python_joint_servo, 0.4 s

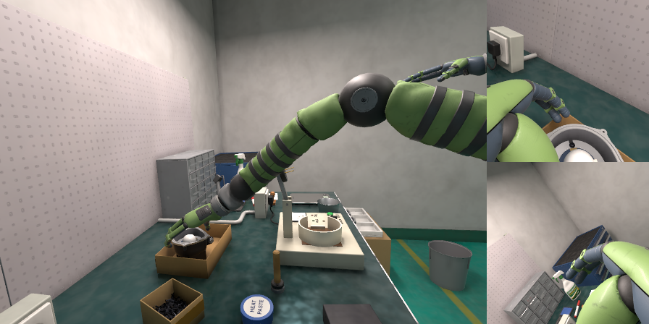R joints -9 -23 24 140 63 -17 6, 459 -50 542, 54 77 -34, 84 -54 10, 118, tips 15 -28 141, 23 110 144, 6 110 144. L joints 13 56 -21 68 93 -25 -20, 832 629 98, 65 6 -76, 9 -100 1, 118, tips 15 26 142, 23 -109 144, 6 -109 144. Torso joints 486. Camera 146 852 434, 83 -54 -16, -55 -83 -6
right.servo_j([-0.157, -0.402, 0.412, 2.441, 1.092, -0.290, 0.104])
right.gripper.move(0.118)
right.move_thumb(0.015, -0.028, 0.141)
right.move_index(0.023, 0.110, 0.144)
right.move_middle(0.006, 0.110, 0.144)
left.servo_j([0.225, 0.969, -0.359, 1.183, 1.629, -0.434, -0.345])
left.gripper.move(0.118)
left.move_thumb(0.015, 0.026, 0.142)
left.move_index(0.023, -0.109, 0.144)
left.move_middle(0.006, -0.109, 0.144)
torso.move(0.486)

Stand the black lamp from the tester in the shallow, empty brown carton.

left.servo_j([0.162, 0.746, -0.379, 1.415, 1.581, -0.443, -0.337])
left.move_thumb(0.015, 0.027, 0.142)
